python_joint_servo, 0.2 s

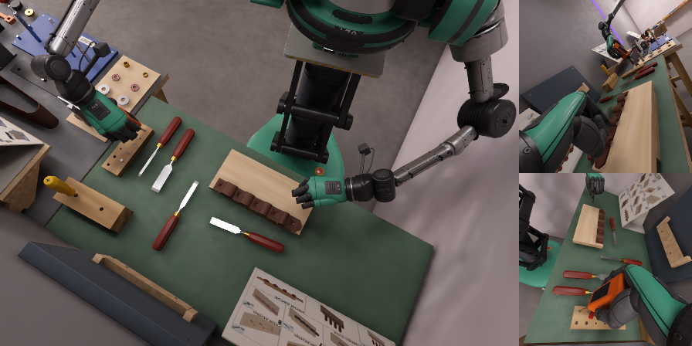R joints 71 87 -78 81 118 -80 -61, 372 -492 995, -30 -4 -95, 56 80 -21, 36, tips 14 19 124, 21 69 126, 4 70 126, -13 69 121, -28 65 110. L joints 33 42 -53 103 97 -35 -54, 430 -8 928, 13 -48 -87, -22 84 -50, 0, tips 21 -44 81, 18 -46 124, 6 -44 74, -10 -40 66, -22 -39 60. Torso joints 337. Base. Camera 679 -84 1732, -33 -5 -94, -25 97 4
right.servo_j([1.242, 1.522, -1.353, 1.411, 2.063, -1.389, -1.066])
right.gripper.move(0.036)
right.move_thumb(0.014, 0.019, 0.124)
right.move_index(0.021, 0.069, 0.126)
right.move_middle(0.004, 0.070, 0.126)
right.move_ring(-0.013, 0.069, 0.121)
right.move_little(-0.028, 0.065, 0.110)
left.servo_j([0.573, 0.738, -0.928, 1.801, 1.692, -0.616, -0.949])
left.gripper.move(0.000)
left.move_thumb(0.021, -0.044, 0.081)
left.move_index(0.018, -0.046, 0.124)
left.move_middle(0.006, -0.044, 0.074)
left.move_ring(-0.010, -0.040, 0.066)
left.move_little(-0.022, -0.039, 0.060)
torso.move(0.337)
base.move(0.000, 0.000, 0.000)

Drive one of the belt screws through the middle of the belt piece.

right.servo_j([1.238, 1.524, -1.357, 1.412, 2.066, -1.385, -1.069])
right.gripper.move(0.021)
right.move_thumb(0.018, 0.058, 0.110)
right.move_index(0.020, 0.043, 0.116)
right.move_middle(0.005, 0.054, 0.119)
right.move_ring(-0.012, 0.064, 0.120)
right.move_little(-0.027, 0.064, 0.110)
left.servo_j([0.573, 0.738, -0.929, 1.803, 1.691, -0.615, -0.947])
left.move_index(0.017, -0.047, 0.125)
left.move_ring(-0.009, -0.040, 0.066)
